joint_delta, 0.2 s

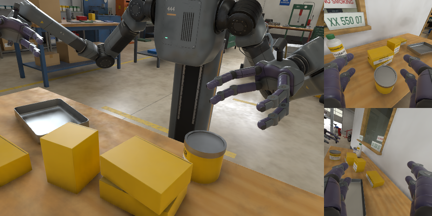R joints -2 41 28 113 114 -69 20, 632 -337 265, 56 83 -7, 79 -51 33, 151, tips 22 -87 176, 22 87 176, -22 87 176, -22 -87 176. L joints -32 23 47 131 -89 63 -139, 501 355 205, 82 -45 -36, -50 -86 -5, 131, tips 22 76 177, 22 -74 177, -22 -74 177, -22 74 177. Torso joints 526. Camera 989 443 384, -79 -46 -41, -53 85 7

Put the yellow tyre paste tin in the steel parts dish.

L452512528525481542538502t500502499i500495499m500495499r500504499
